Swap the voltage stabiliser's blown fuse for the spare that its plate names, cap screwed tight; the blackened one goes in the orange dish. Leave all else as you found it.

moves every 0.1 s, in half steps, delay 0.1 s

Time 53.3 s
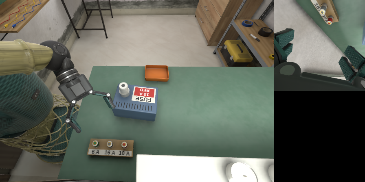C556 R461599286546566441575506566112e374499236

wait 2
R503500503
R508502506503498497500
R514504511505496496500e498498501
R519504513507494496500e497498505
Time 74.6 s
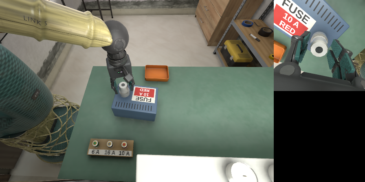C556 R480609328500600500400500496053e382493287

R500502500500600500500
R499502498500600500500
R498500501500598500500e474502589
R501502502499592498460
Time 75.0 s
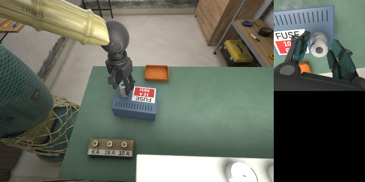C556 R479610328499600500426500567053e377493307

R502502499499558498460
R500500500500514500460
R498500501500460500490e510494455
R498500501500418500490
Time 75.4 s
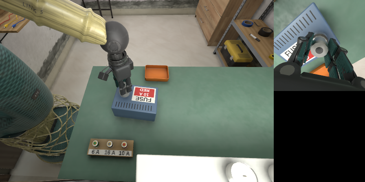C556 R480610328500600500449500586037e376493310

R498498501500400500490
R498498501500398500500e528500402
R498498501500396500500
R498498501500396500500e534512404
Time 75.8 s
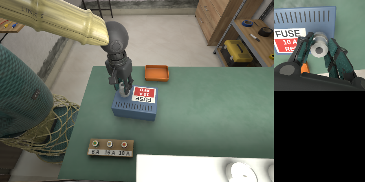C556 R480610328500600500404500529037e381493290

R499498502500398500500
R498498501500404500500e533520413
R500498500500440500500
R500498500500476500517
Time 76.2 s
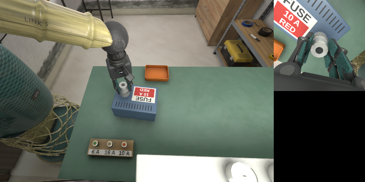C556 R480610328500600500409500459037e387496274

R499498502500496500500
R499498502500510500500
R500500500500546500500
R500500500500582500500e475484564
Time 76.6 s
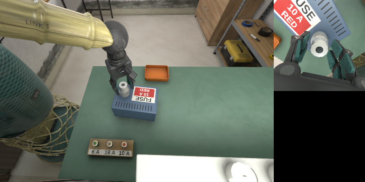C556 R479610328500600500408500462054e385495278

R499498502500596500500
R500500500502598499500
R500500500502600499500e472492588
R500500500500600500500
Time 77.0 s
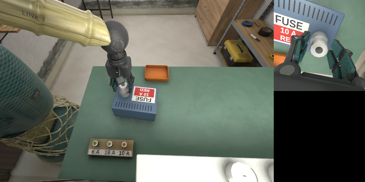C556 R479610328500600500406500534054e379492296

R500500500500600500500e475502593
R501500502500592500460
R500500500500558500460
R500500500500514500460
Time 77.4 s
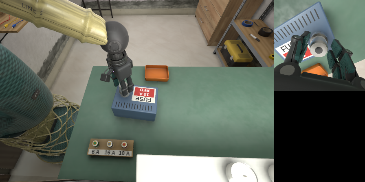C556 R480610328500600500451500587038e375493313

R498500501500460500490
R498498501500418500490e518492420
R498498501498400501490
R498496501498396501500e528500402
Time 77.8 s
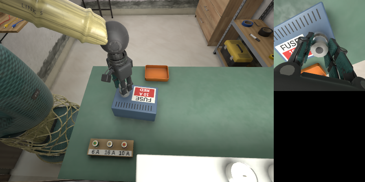C556 R480610328500600500422500563036e378492300

R498496501500396500500
R498494501500396500500
R498494501500396500500e531516407
R498494501500404500500
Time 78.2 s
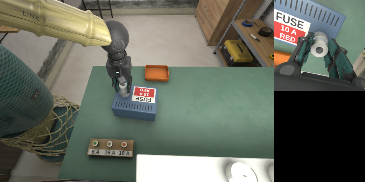C556 R480610328500600500401500489036e385494280

R500492500500442500500
R500494500500480500500
hold
hold
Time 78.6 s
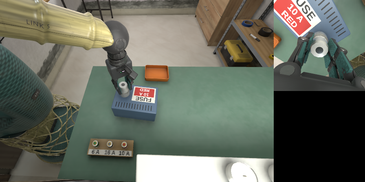C556 R480610328500600500411500455036e387496274

R500494500500502500517
R500494500500510500500
R498494501500544500500e484490530
R498502501500580500500
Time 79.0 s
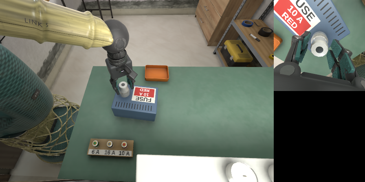C556 R480609327500600500405500469053e385495277

R499504502500598500500e470484584
R501502502500600500500
R500502500500600500500e470492590
R500502500500600500500
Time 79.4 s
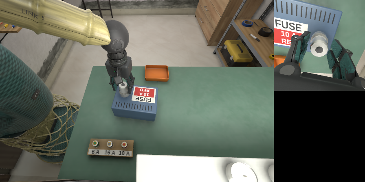C556 R480609328500600500410500543054e379492296

R498502501500598500500e473502591
R500500500500592500460
R500500500499558498460
R500500500499514498460
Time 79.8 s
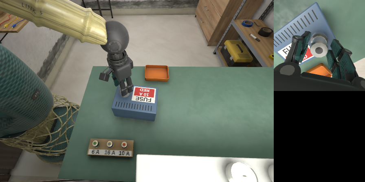C556 R480609328500600500453500588037e375493313

R498502501500462500463e511494459
R498500501498418501500
R498500501498400501500e527496407
R498500501500396500500
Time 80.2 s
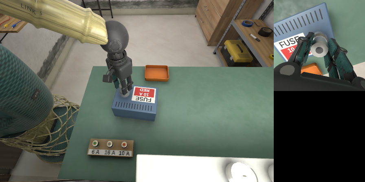C556 R480609328500600500417500556036e378492300

R498500501500396500500
R498500501498396501500e531512407
R498500501500396500500
R498500501500404500500
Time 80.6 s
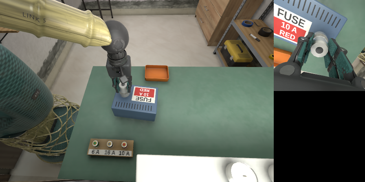C556 R480609328500600500402500481036e384495280

R500500500500438500500
R500500500500474500517
hold
R500500500500508500500e500498500
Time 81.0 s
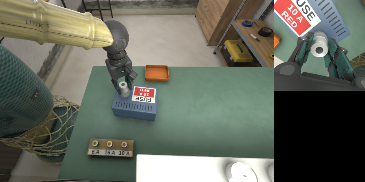C556 R480610328500600500411500455052e387496274

R498500501500546500500e486490531
R499500502500582500500
R499498504500596500500
R501498502500598500500e469486586
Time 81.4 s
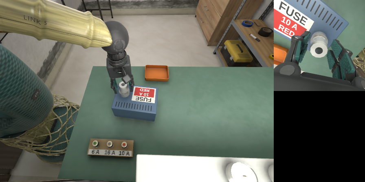C556 R479609328500600500400500506053e382493286

R499500498500600500500
R500500500500598500500e472496588
R501500502499598498500
R500500500500592500460e477506584
